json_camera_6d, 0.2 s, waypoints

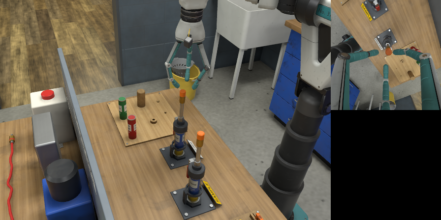R 65 -84 949, -3 81 59, -79 -38 48, 44, tips 0 -28 199, 25 14 199, -25 14 199. Base. Camera 804, 2 -80 -60
{"arm": {"position": [0.065, -0.084, 0.949], "rotation": [-0.613, 0.455, -0.646, -0.790, -0.379, 0.482], "gripper": 0.044, "thumb": [0.000, -0.028, 0.199], "index": [0.025, 0.014, 0.199], "middle": [-0.025, 0.014, 0.199]}, "base": [0.000, 0.000, 0.000]}

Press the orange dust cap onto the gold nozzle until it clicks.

{"arm": {"position": [0.104, -0.119, 0.942], "rotation": [-0.612, 0.456, -0.646, -0.790, -0.379, 0.481], "gripper": 0.044, "thumb": [0.000, -0.028, 0.199], "index": [0.025, 0.014, 0.199], "middle": [-0.025, 0.014, 0.199]}, "base": [0.000, 0.000, 0.000]}
